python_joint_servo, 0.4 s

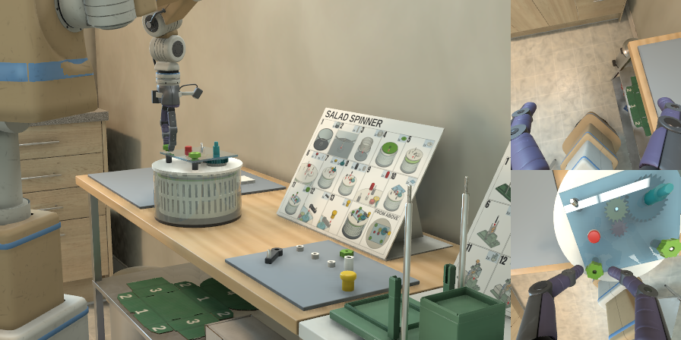R joints 105 15 -126 91 -56 14 -55, 419 -182 186, 1 2 -100, -76 -65 -2, 36, tips 0 -27 146, 0 26 146. L joints 115 17 -126 116 -75 -9 -44, 419 273 251, 34 30 -89, 67 -74 0, 126, tips 0 95 133, 0 -94 134. Torso joints 636. Base. Camera -1197 -1069 500, 91 37 -21, 37 -93 -1
right.servo_j([1.838, 0.260, -2.204, 1.593, -0.977, 0.238, -0.955])
right.gripper.move(0.036)
right.move_thumb(0.000, -0.027, 0.146)
right.move_index(0.000, 0.026, 0.146)
left.servo_j([2.007, 0.300, -2.194, 2.023, -1.305, -0.160, -0.761])
left.gripper.move(0.126)
left.move_thumb(0.000, 0.095, 0.133)
left.move_index(0.000, -0.094, 0.134)
torso.move(0.636)
base.move(0.000, 0.000, 0.000)

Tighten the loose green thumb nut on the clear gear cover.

right.servo_j([1.845, 0.245, -2.220, 1.575, -0.969, 0.270, -1.922])
right.move_index(0.000, 0.027, 0.147)
left.servo_j([2.008, 0.300, -2.193, 2.024, -1.306, -0.158, -0.761])
left.move_index(0.000, -0.095, 0.133)
